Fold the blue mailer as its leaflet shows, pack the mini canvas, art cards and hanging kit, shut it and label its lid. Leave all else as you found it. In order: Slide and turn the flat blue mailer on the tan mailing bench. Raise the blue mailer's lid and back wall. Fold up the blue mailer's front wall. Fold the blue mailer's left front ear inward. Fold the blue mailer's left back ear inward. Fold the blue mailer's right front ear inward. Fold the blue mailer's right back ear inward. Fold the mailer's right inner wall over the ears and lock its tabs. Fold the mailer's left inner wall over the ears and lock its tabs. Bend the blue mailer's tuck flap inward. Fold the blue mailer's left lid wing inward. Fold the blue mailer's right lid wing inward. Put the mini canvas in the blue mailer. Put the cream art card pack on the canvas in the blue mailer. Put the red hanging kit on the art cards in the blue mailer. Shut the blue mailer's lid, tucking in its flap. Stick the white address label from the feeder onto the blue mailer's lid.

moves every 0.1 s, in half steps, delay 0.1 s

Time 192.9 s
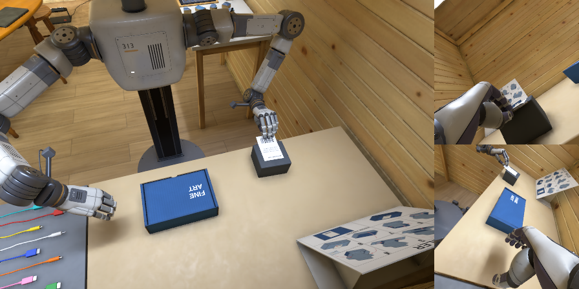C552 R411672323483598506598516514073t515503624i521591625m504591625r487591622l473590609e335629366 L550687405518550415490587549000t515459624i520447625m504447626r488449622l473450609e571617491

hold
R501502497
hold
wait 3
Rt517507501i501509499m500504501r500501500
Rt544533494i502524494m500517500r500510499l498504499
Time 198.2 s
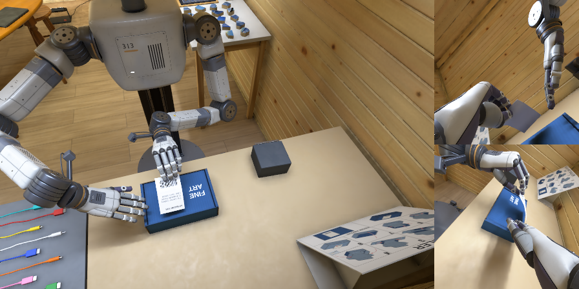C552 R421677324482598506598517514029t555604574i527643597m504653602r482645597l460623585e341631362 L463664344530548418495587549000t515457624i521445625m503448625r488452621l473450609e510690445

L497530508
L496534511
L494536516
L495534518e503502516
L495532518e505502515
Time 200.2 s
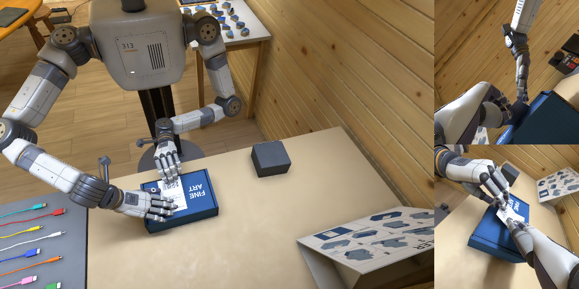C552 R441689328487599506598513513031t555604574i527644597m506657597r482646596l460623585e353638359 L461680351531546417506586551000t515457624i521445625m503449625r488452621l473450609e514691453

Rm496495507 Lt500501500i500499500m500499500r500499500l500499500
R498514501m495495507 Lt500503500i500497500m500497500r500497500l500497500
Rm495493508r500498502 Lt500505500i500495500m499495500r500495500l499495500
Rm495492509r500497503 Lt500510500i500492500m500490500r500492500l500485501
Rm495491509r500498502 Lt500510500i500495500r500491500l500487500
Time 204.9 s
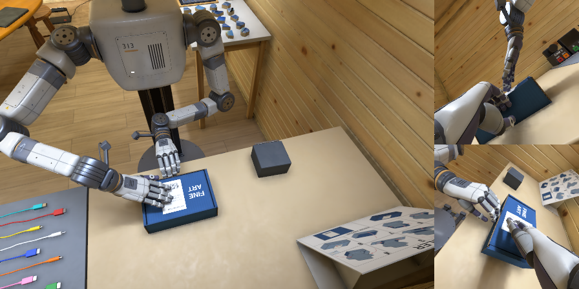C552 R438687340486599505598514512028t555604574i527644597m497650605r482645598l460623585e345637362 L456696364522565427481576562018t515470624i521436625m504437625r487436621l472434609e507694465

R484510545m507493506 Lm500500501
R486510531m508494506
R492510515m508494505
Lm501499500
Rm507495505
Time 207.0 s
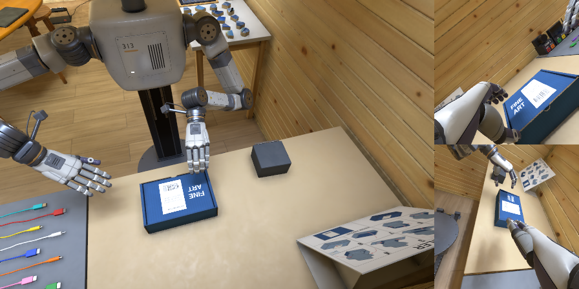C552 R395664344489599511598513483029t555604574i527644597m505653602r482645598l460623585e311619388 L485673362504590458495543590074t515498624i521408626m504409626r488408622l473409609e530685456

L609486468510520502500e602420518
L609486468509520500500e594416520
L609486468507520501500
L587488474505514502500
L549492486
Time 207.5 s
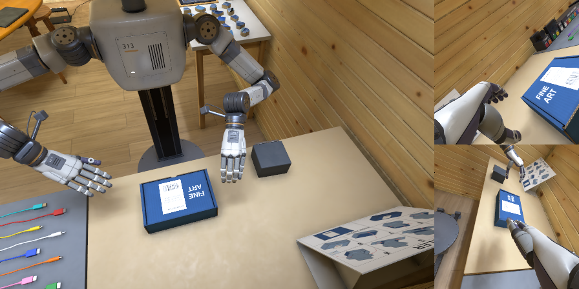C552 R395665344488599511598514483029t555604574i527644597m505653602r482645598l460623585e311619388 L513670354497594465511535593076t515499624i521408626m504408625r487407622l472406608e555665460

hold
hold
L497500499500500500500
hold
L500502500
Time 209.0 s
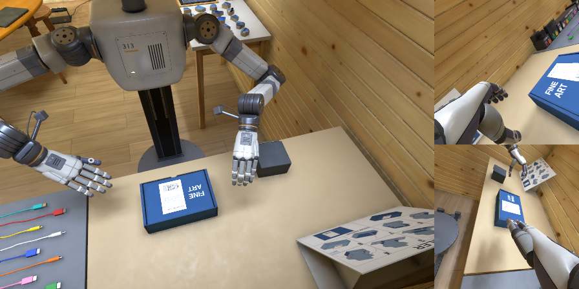C552 R395665344488599511598514483029t555604574i527644597m505653602r482645598l460623585e311619387 L519669352495594466513534593076t515499624i521408626m504408625r487407622l472406608e558661461

done
